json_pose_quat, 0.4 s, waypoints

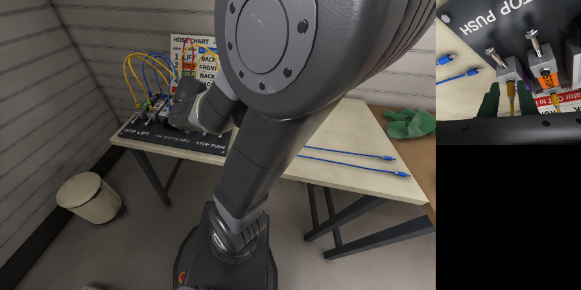R 398 128 92, 55 -23 -81, 39 92 0, 26. Base. Head 13 48. Camera -94 18 506, 65 15 -74, 23 -97 0
{"arm": {"position": [0.398, 0.128, 0.092], "rotation": [0.305, 0.186, 0.932, -0.063], "gripper": 0.026}, "base": [0.000, 0.000, 0.000], "head": [0.228, 0.839]}

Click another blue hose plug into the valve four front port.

{"arm": {"position": [0.360, 0.125, 0.095], "rotation": [0.152, 0.271, 0.948, -0.069]}}
